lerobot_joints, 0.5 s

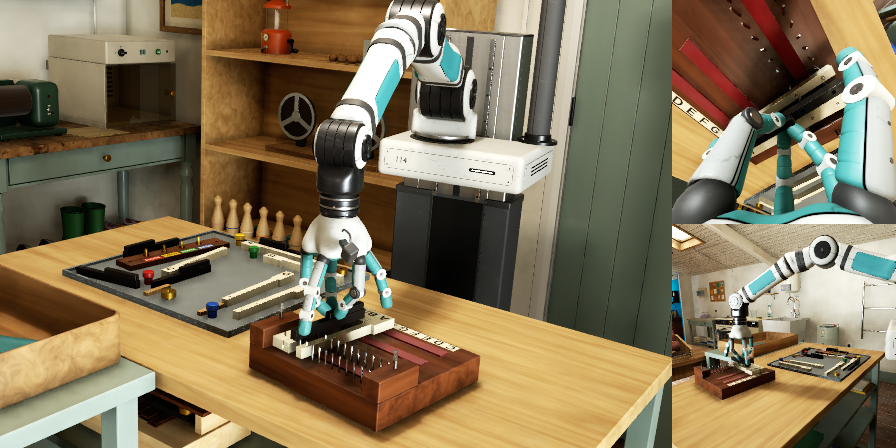R joints -8 60 59 1 60 114, 758 100 900, 1 1 -100, -29 -96 -2, 7, tips 0 -11 145, 89 -29 145, 6 9 145, -6 9 145, -89 -29 145. Torso joints 703. Base. Camera 1815 628 1358, -86 -43 -26, -46 89 5
{"j1.pos": -7.8, "j2.pos": 59.9, "j3.pos": 58.9, "j4.pos": 0.8, "j5.pos": 60.1, "j6.pos": 114.2, "grip.pos": 4, "thumb_x.pos": 0.0, "thumb_y.pos": -11.2, "thumb_z.pos": 145.4, "index_x.pos": 89.2, "index_y.pos": -28.7, "index_z.pos": 144.7, "middle_x.pos": 6.3, "middle_y.pos": 9.4, "middle_z.pos": 145.2, "ring_x.pos": -6.4, "ring_y.pos": 9.3, "ring_z.pos": 144.9, "little_x.pos": -88.7, "little_y.pos": -28.6, "little_z.pos": 145.1, "t1.pos": 703.3, "forward.pos": 0.0, "left.pos": 0.0, "turn_left.pos": 0.0}

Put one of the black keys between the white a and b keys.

{"j1.pos": -7.8, "j2.pos": 61.0, "j3.pos": 58.5, "j4.pos": 0.8, "j5.pos": 59.3, "j6.pos": 114.1, "grip.pos": 7, "thumb_x.pos": 0.0, "thumb_y.pos": 15.1, "thumb_z.pos": 126.1, "index_x.pos": 89.9, "index_y.pos": -28.6, "index_z.pos": 144.9, "middle_x.pos": -3.7, "middle_y.pos": -12.6, "middle_z.pos": 128.2, "ring_x.pos": 2.6, "ring_y.pos": -12.7, "ring_z.pos": 128.9, "little_x.pos": -88.8, "little_y.pos": -28.5, "little_z.pos": 145.0, "t1.pos": 703.3, "forward.pos": -0.1, "left.pos": -0.2, "turn_left.pos": 0.0}
